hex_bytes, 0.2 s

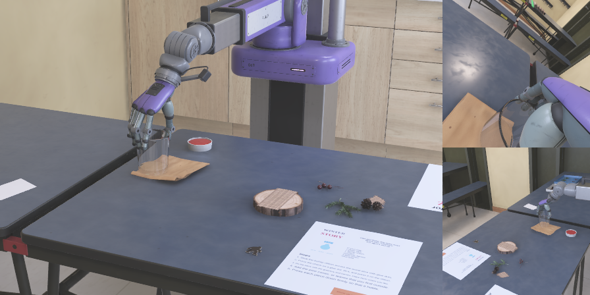R -150 570 1640, 0 100 -1, -61 -1 -79, 73, tips 15 7 122, 22 96 121, 4 93 123, -12 90 119, -28 90 104. Camera 651, 0 34 94, 100 0 0

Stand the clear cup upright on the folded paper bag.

80080080080080080060B80878480980080080080385C8057FD81E7FD800800800
